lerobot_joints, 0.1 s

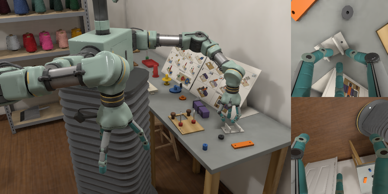R joints 7 100 5 115 -116 119 75, 327 -485 290, 0 0 -100, 0 100 0, 142, tips 0 -82 147, 71 41 147, -71 41 147. L joints 90 25 -113 71 -106 81 -128, 592 180 65, 0 0 -100, -87 -49 0, 34, tips 0 25 147, 22 -13 146, -21 -12 146. Torso joints 413. Base. Camera 623 -986 732, -34 83 -44, 93 37 -3
{"right_j1.pos": 6.9, "right_j2.pos": 100.4, "right_j3.pos": 5.4, "right_j4.pos": 114.7, "right_j5.pos": -115.7, "right_j6.pos": 119.1, "right_j7.pos": 75.1, "right_grip.pos": 100, "right_thumb_x.pos": 0.0, "right_thumb_y.pos": -81.8, "right_thumb_z.pos": 146.7, "right_index_x.pos": 70.7, "right_index_y.pos": 40.8, "right_index_z.pos": 146.7, "right_middle_x.pos": -70.7, "right_middle_y.pos": 40.8, "right_middle_z.pos": 146.7, "left_j1.pos": 89.5, "left_j2.pos": 24.7, "left_j3.pos": -112.7, "left_j4.pos": 71.1, "left_j5.pos": -105.6, "left_j6.pos": 80.5, "left_j7.pos": -128.3, "left_grip.pos": 24, "left_thumb_x.pos": 0.0, "left_thumb_y.pos": 24.7, "left_thumb_z.pos": 146.5, "left_index_x.pos": 21.8, "left_index_y.pos": -12.6, "left_index_z.pos": 146.5, "left_middle_x.pos": -21.4, "left_middle_y.pos": -12.5, "left_middle_z.pos": 146.5, "t1.pos": 412.7, "forward.pos": 0.0, "left.pos": 0.0, "turn_left.pos": 0.0}

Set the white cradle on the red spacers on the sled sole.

{"right_j1.pos": 6.8, "right_j2.pos": 100.4, "right_j3.pos": 5.4, "right_j4.pos": 114.7, "right_j5.pos": -115.7, "right_j6.pos": 119.1, "right_j7.pos": 75.1, "right_grip.pos": 100, "right_thumb_x.pos": 0.0, "right_thumb_y.pos": -81.8, "right_thumb_z.pos": 146.7, "right_index_x.pos": 70.7, "right_index_y.pos": 40.8, "right_index_z.pos": 146.8, "right_middle_x.pos": -70.7, "right_middle_y.pos": 40.8, "right_middle_z.pos": 146.8, "left_j1.pos": 87.0, "left_j2.pos": 24.2, "left_j3.pos": -112.8, "left_j4.pos": 69.4, "left_j5.pos": -106.1, "left_j6.pos": 78.5, "left_j7.pos": -128.0, "left_grip.pos": 24, "left_thumb_x.pos": 0.0, "left_thumb_y.pos": 24.6, "left_thumb_z.pos": 146.5, "left_index_x.pos": 21.8, "left_index_y.pos": -12.7, "left_index_z.pos": 146.4, "left_middle_x.pos": -21.5, "left_middle_y.pos": -12.6, "left_middle_z.pos": 146.4, "t1.pos": 412.6, "forward.pos": 0.0, "left.pos": 0.0, "turn_left.pos": 0.0}
